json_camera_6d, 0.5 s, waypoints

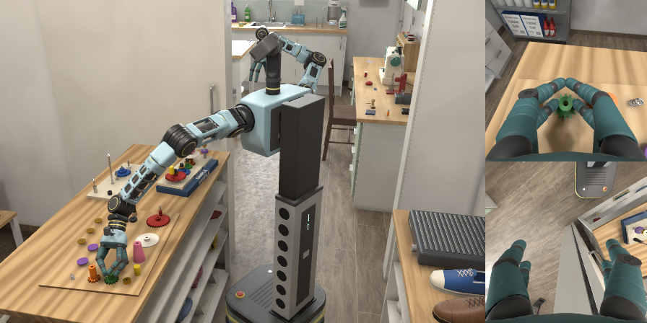R 99 -441 2258, 1 90 43, -68 32 -66, 112, tips 19 -66 131, 19 66 131, -19 66 131, -19 -66 131. L -432 355 1403, -6 91 -41, -100 -3 9, 0, tips 19 6 132, 19 -8 132, -19 -18 131, -19 17 131. Base. Camera 979, -1 -90 -43
{"right": {"position": [0.099, -0.441, 2.258], "rotation": [0.736, 0.288, -0.613, -0.677, 0.324, -0.661], "gripper": 0.112, "thumb": [0.019, -0.066, 0.131], "index": [0.019, 0.066, 0.131], "middle": [-0.019, 0.066, 0.131], "ring": [-0.019, -0.066, 0.131]}, "left": {"position": [-0.432, 0.355, 1.403], "rotation": [-0.066, -0.413, -0.909, -0.996, -0.031, 0.087], "gripper": 0.000, "thumb": [0.019, 0.006, 0.132], "index": [0.019, -0.008, 0.132], "middle": [-0.019, -0.018, 0.131], "ring": [-0.019, 0.017, 0.131]}, "base": [0.000, 0.000, 0.000]}

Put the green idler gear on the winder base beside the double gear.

{"right": {"position": [0.099, -0.441, 2.258], "rotation": [0.736, 0.288, -0.613, -0.677, 0.323, -0.662], "gripper": 0.112, "thumb": [0.019, -0.066, 0.131], "index": [0.019, 0.066, 0.131], "middle": [-0.019, 0.066, 0.131], "ring": [-0.019, -0.066, 0.131]}, "left": {"position": [-0.432, 0.333, 1.393], "rotation": [-0.066, -0.413, -0.908, -0.996, -0.031, 0.087], "gripper": 0.000, "thumb": [0.019, 0.001, 0.129], "index": [0.019, -0.001, 0.129], "middle": [-0.019, -0.013, 0.129], "ring": [-0.019, 0.011, 0.130]}, "base": [0.000, 0.000, 0.000]}
